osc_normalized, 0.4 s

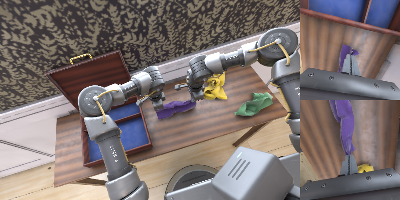R 523 -86 86, 0 0 -100, 100 -1 0, 2. L 536 111 96, 1 0 -100, 100 -1 1, 2. Base. Camera 128 145 883, 51 -1 -86, -26 -95 -15

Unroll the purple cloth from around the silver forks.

[-0.171, -0.010, 0.037, 0.000, 0.000, 0.000, 0.98, -0.213, 0.039, 0.032, 0.000, 0.000, 0.000, 1.00, 0.000, 0.000, 0.000]
